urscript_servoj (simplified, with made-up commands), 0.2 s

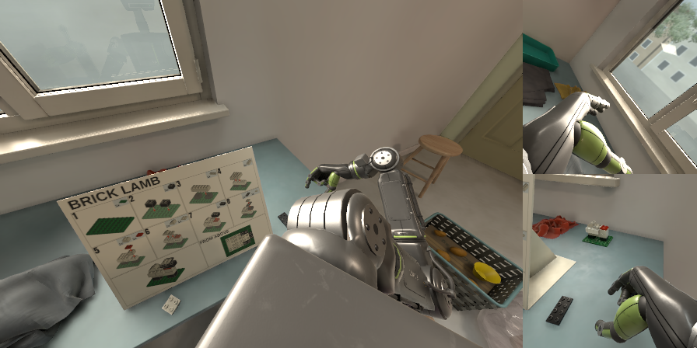R joints -44 16 89 116 95 -92 -6, 107 -499 824, 25 48 -84, 89 -46 0, 30, tips 15 16 125, 15 78 126, 6 43 74, -10 40 66, -21 39 60. L joints 30 31 1 134 33 -71 100, 508 203 1088, 62 -77 -12, -78 -62 -2, 96, tips 15 12 123, 21 -106 124, 4 -106 125, -13 -107 122, -28 -104 102. Torso joints 309. Head -59 44. Camera 61 -71 1282, 37 -62 -69, -86 -52 0
right: servoj([-0.7756, 0.2757, 1.5569, 2.0308, 1.6635, -1.6130, -0.1101])
right: rq_move(175)
right: set_thumb([0.015, 0.016, 0.125])
right: set_index([0.015, 0.078, 0.126])
right: set_middle([0.006, 0.043, 0.074])
right: set_ring([-0.010, 0.040, 0.066])
right: set_little([-0.021, 0.039, 0.060])
left: servoj([0.5169, 0.5378, 0.0250, 2.3356, 0.5686, -1.2383, 1.7465])
left: rq_move(0)
left: set_thumb([0.015, 0.012, 0.123])
left: set_index([0.021, -0.106, 0.124])
left: set_middle([0.004, -0.106, 0.125])
left: set_ring([-0.013, -0.107, 0.122])
left: set_little([-0.028, -0.104, 0.102])
set_torso([0.309])
set_head([-1.0282, 0.7684])

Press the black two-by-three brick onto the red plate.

right: servoj([-0.8243, 0.1997, 1.6296, 1.9625, 1.7315, -1.6768, -0.2588])
right: set_little([-0.021, 0.039, 0.059])
